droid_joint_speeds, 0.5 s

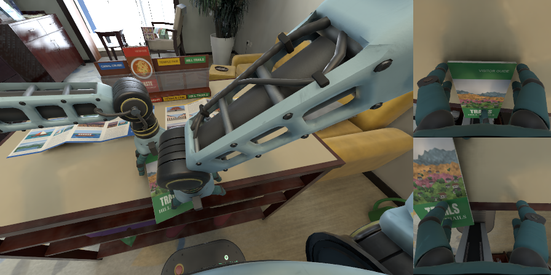R joints 163 3 -121 132 141 -46 173, 277 -19 821, 18 -6 -98, 5 -100 7, 112, tips 18 -66 131, 19 66 131, -19 66 131, -19 -66 131. L joints 120 33 -110 114 -69 76 -4, 398 76 824, 2 -3 -100, 20 -98 3, 112, tips 19 67 131, 19 -66 131, -19 -66 131, -19 66 131. Torso joints 494. Base. Camera 130 -15 1194, 67 -13 -73, -19 -98 0

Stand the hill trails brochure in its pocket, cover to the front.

[0.00, 0.00, 0.00, 0.00, 0.00, 0.00, 0.00, 0.00, 0.000, 0.000, 0.000, 0.000, 0.000, 0.000, 0.000, 0.000, 0.000, 0.000, 0.000, 0.000, 0.00, 0.00, 0.00, 0.00, 0.00, 0.00, 0.00, 0.28, 0.000, -0.033, 0.001, 0.000, 0.033, 0.002, 0.000, 0.034, 0.002, 0.000, -0.030, 0.001, 0.000, 0.000, 0.000, 0.000]
